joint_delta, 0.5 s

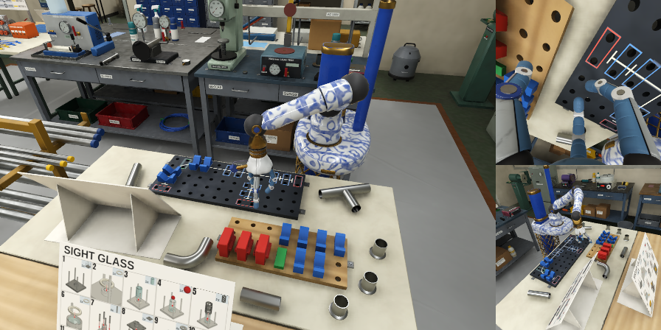R joints -19 54 -72 100 64 74 108, 503 -190 93, 10 12 -99, -99 0 -11, 66, tips 0 -81 146, 18 10 147, -18 11 147. Torso joints 538. Base. Camera 1293 -19 818, -77 -21 -60, -26 97 -1

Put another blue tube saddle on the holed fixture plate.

R433539536406527519651499t500500500i500500500m500500500 B500500500
